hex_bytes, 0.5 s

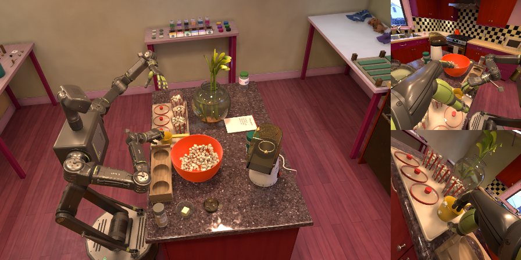R -317 1278 1363, 27 92 28, 65 -39 65, 36, tips 15 21 124, 24 73 126, 6 72 125, -10 40 66, -21 39 59. L -332 1020 1555, -30 68 -66, -79 20 57, 96, tips 15 10 124, 22 -114 120, 4 -133 117, -16 -136 106, -31 -112 97. Base. Camera 2267, -5 66 75, 100 7 0

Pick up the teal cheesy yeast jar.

80687764E8008008009F6800800800800800800800800800800800800800800800800800800800800800000800800800800800800800800800800800800800800800800800800
